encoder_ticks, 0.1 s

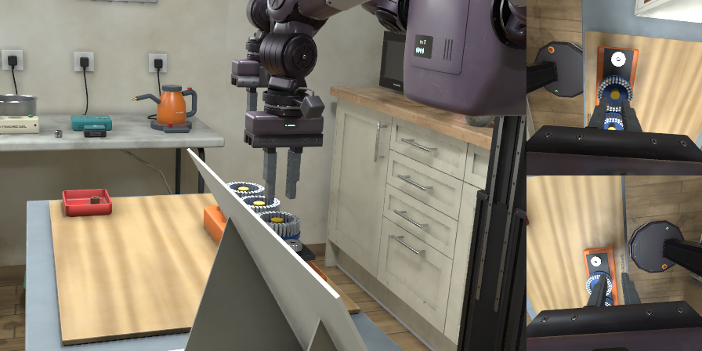R joints 122 37 -117 120 -72 18 81, 410 -138 213, 0 0 -100, -100 1 0, 23. L joints 109 29 -115 105 -71 12 74, 461 111 156, 0 0 -100, 100 -1 0, 23. Torso joints 788. Base. Camera 828 1040 435, -33 -91 -25, -94 33 5
3440,2469,714,3415,1234,2255,2966,23,3286,2380,741,3241,1242,2181,2885,23,788,0,0,2048

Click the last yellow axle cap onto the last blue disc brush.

3441,2469,715,3416,1233,2256,2967,23,3378,2409,730,3313,1234,2241,2919,23,787,0,0,2048
